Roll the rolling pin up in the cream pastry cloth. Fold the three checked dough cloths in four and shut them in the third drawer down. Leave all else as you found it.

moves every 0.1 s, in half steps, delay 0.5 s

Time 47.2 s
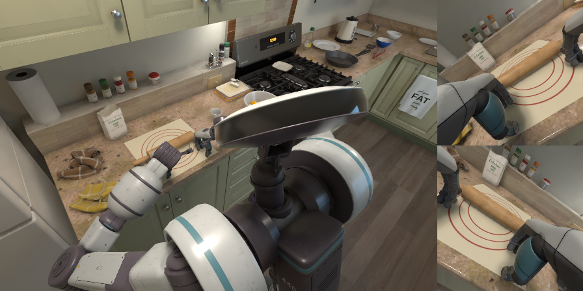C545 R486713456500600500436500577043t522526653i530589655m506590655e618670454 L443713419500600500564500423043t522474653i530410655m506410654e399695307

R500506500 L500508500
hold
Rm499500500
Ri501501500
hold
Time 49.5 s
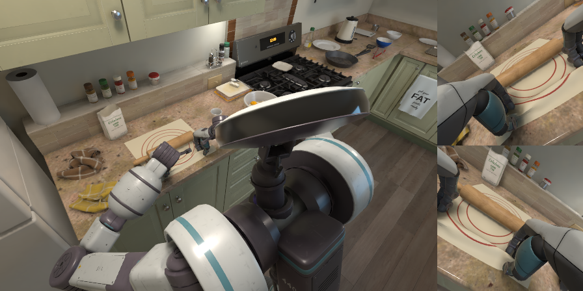C545 R485714458500600499436501576017t521537654i530577654m505573655e617671454 L442715421500600500564499423018t521465654i530426655m506426654e400695307

Rt500507499i500494499m500495499 L498506504t500494500i500506500m500505500
R499508503t500509499i500494500 Lt500494500i500505499m500505500
Rt500509499i500494500 L498508501t501493500
Ri500495499 Lt501492499
Rt500508499i500496499 L497508502t501490497i500506498m500502499
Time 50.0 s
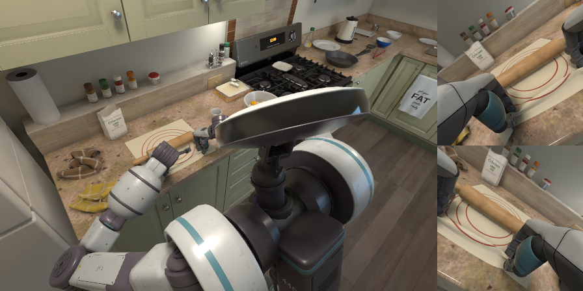C545 R484714458500600500436500576003t521543654i530569655m505564655e616671454 L441715421500600500564499423002t521457653i530434655m506435655e400695307

R499508503t501518494i499489496m501495498 Lt503476491i499514494m500506496
Rt503531488i498480492m501491496 Lt505464485i498522490m501510494
Rt505541481i498473487m501488494 Lt505461483i498525488m501511494
hold
Rt506538482i495477489
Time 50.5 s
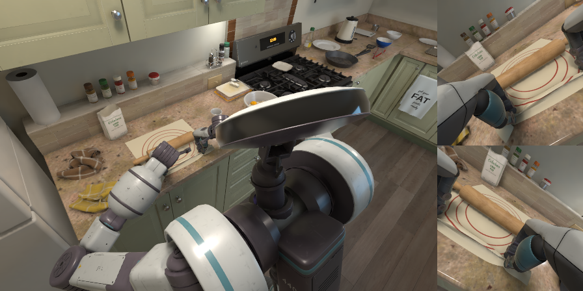C545 R484714458500600500436500577000t521546655i530564655m505561654e616671454 L441715421500600500564500423000t521455655i530438655m506440655e400695307

Ri497476488 Lm503508496
hold
Rt507537483 Lm502508495
hold
hold
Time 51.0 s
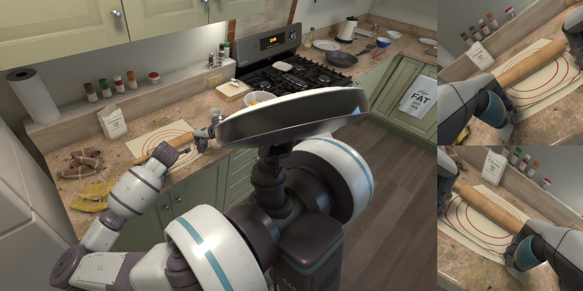C545 R484714458500600500436500577000t519550654i530562655m503560654e616671454 L441715421500600500564500423000t521454654i530438655m504443653e400695307

hold
hold
hold
hold
hold
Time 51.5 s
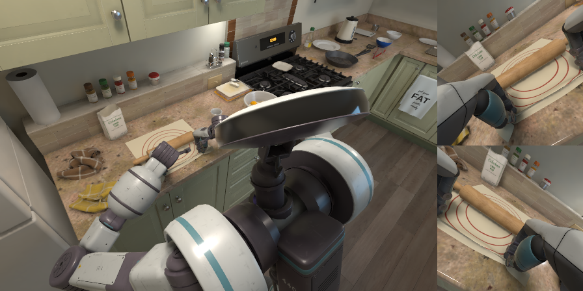C545 R484714458500600500436500577000t519550654i531562655m503560654e616671454 L441715421500600500564500423000t521454654i530438655m507441653e400695307

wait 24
R499500503 L499502503
R498494505 L498494504
R497484506 L494484506501498502500
R495474507 L494474506
R492468507 L495468507
R492468509 L493468508
R490468510 L490468510
R489468513 L489468513
R488468516 L488468516
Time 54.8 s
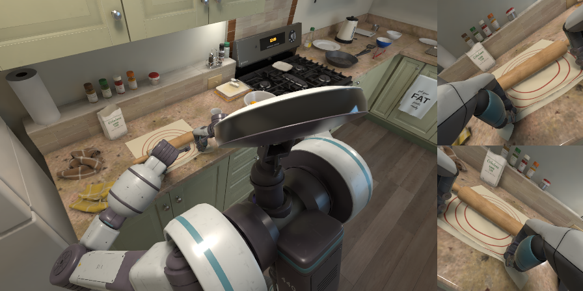C545 R484712459500600500436500577000t519550654i530562655m503560654e616670455 L440713422500600500564500423000t522453654i530438655m507441653e399695308

R488470516 L488470516e492480518
R487474517 L487472517
R485474518 L482474517
R484478521 L483480519
R482480522e483488510 L482478522
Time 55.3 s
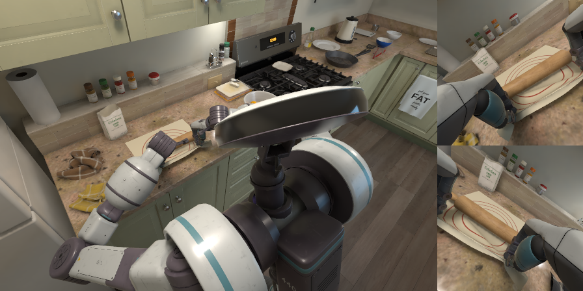C545 R481702462500600500436500577000t519550654i530562655m503560654e612667457 L438704425500600500564500424000t522453654i530438655m507441653e398691314

R481482522e480488509 L481480522
R480484525e479492507 L479484523
R480486525e481496506 L479486523
R481488522e481496506 L481490522
R485492518 L485494518
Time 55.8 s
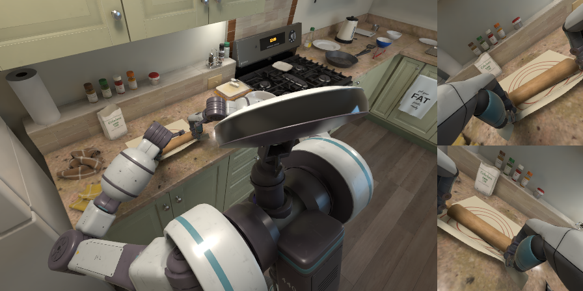C545 R477696467500600499436501577000t519550654i530562655m503560654e607665459 L433697430500600500564500424000t522453654i530438655m507441653e397687318

R489496513 L489496513
R493500508 L495498507
hold
R500500500
hold
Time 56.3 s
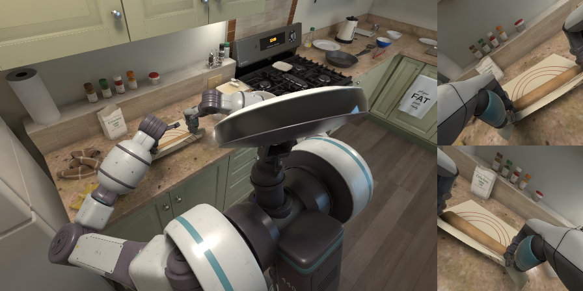C545 R472692473500600499436501577000t519550654i530562655m503560654e602664461 L428694436500600500565500424000t521453654i530438655m507441653e396684322

hold
hold
hold
hold
hold
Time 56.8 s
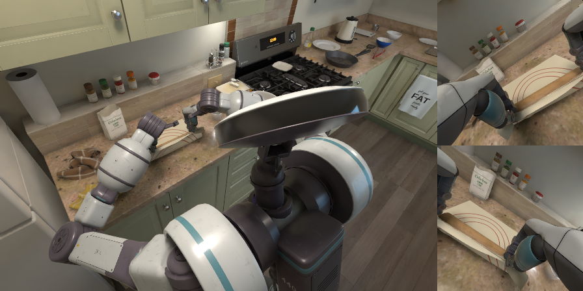C545 R471692474500600500436500577000t519550654i530562655m503560654e602664461 L428694437500600500565500424000t522453654i530437655m507441653e396684322

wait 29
R498500504 L497500502
R495500507 L492500507
R491502512 L489500513499500498500
R487502517499500498500 L487502517498500497500
R484502521498500497500 L485504518496500498500
R482502522 L481504520
R482504522497500499500 L482504522499500498500
R484506521497500499500 L484504521498500497500
R484506521498500497500 L484506521498500497500
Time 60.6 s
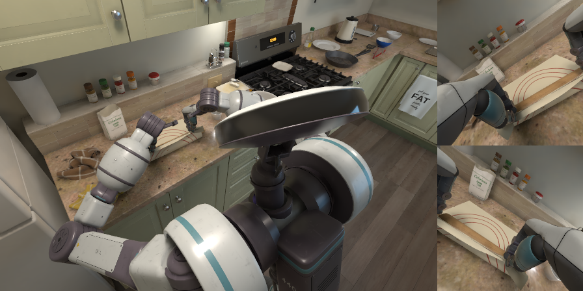C545 R470692476500600499436501577000t519550654i530562655m503560654e600664462 L426694439500600500564499424000t522453654i530437655m507441653e397683324

R484506521498500497500 L482506522496500498500
R482506522496500498500 L481506520496500498500e500488512
R482506522496500498500 L481506520495500496500
R482508522495502496500 L481508520495500496500
R481512520495500496500 L482512522495500496500
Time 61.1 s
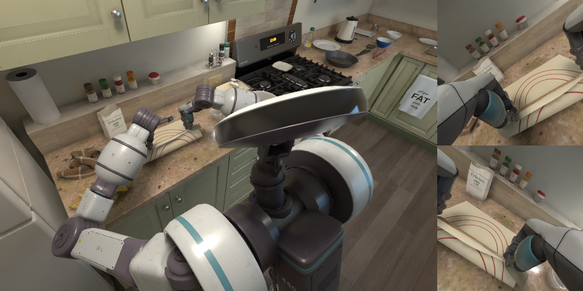C545 R465693481502600497436504577000t519550654i530562655m503560654e594664462 L422695444503600497564496424000t522453654i530437655m507441653e397682327

R482512522495500496500 L484510521495500496500
R484512521495500496500 L484512521495500496500
R485512518495500496500e477494504 L485512518496500498500
R487514517495500496500 L487514517496500498500
R488516516495500496500 L487516514495500496500
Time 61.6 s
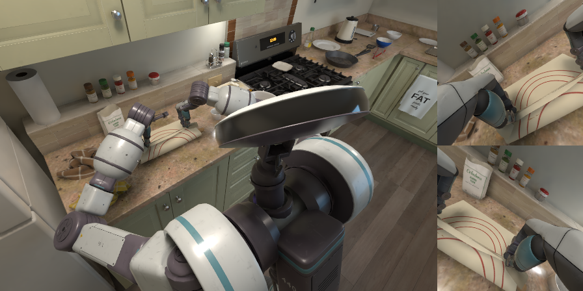C545 R461695486506600493436509577000t519551654i530562655m503560654e587664463 L417697449506600492564490424000t522453654i530437655m507441654e398680331

R487518514495500496500 L487520514495500496500
R489520513 L489520513495500496500
R491520512498500497500 L491520512
R495516507498500497500 L493514508498500497500
R496510505 L496512505
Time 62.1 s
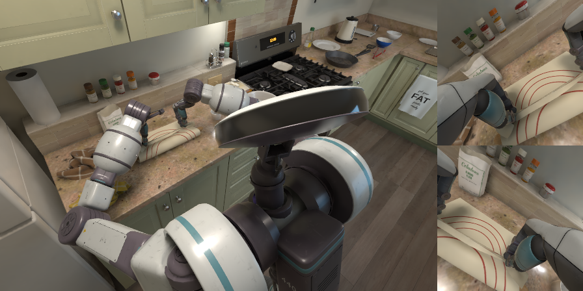C545 R457699491510599488437516576000t519551654i531562655m503560654e581663463 L414700454510599488564485425000t522453654i530437655m507441654e400680335

hold
R501502502500500500500 L500504500
R501500502
hold
hold
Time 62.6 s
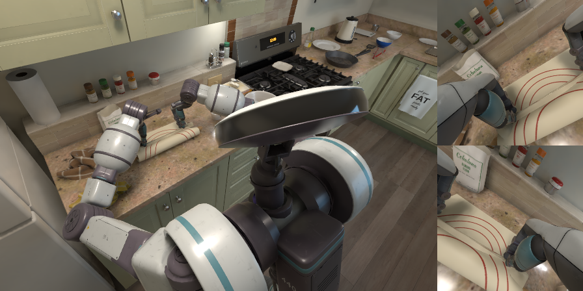C545 R455703493513598485437520575000t519551654i531563655m503560654e577664463 L411705457514598484563479425000t522453654i530437655m507441654e401680337

R498500501t507535484i498477489m503490494 L497500502t504464484i498524489m500509495
R498500504t505520491i499489495m502498497 L496500505t502478491i499510496m500499498
R496500505t503497498i499510501m502514501 L496500505t501500497i499492499m500486500
R496500505t503484500i499518500m502520501 L496500505t500512499i500482500m500479502
R496500505t503481500i499519499m502518500 L496500505t500515500i499481500m500479502
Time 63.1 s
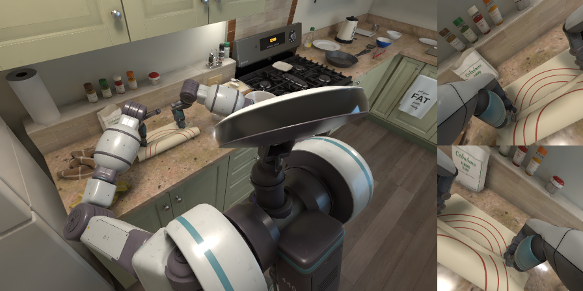C545 R454704494513598485437520575000t519551654i531563655m503560654e577665463 L411705457513598485563480425000t522453654i530437655m507441654e401680337

R496500505m501512500 L496500505t500515501i500485500m500488501
R496500505t500494501i500505500m501504500 L498500504t500508501i500495500
R496500505t499499500 L498502504t500505501
R496500505i500499500 L496502505i500501500
R496500505t500501500 L496500505t500501500
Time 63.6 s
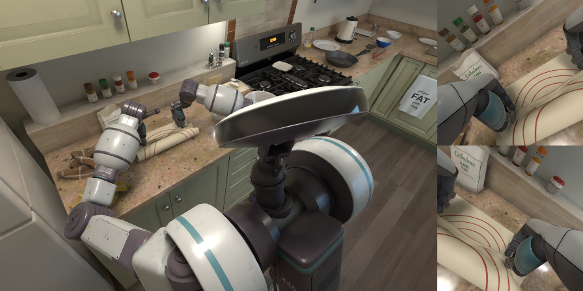C545 R454704495513598485437520575018t522540653i530578655m505578655e576664463 L410705458513598485563480425017t521460652i530422655m506423655e401680338

Lt500498500
Lt500497500
hold
hold
R499494503 L498494501
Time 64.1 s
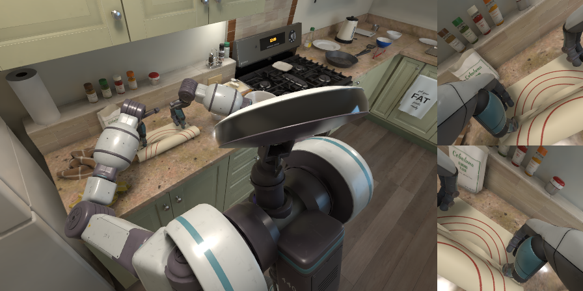C545 R453704496513598485437520575028t521534653i530582654m506582655e575664463 L409705459514598485563479425031t521469654i530418655m506418654e402680339

R498488504 L498488504501500502500
R496478505501500502500 L497478506
R496472505504500502500 L496472505502500503500e493482504
R498466504505500504500 L496464505505500504500e489480501
R498462501505500504500 L498462501505500504500
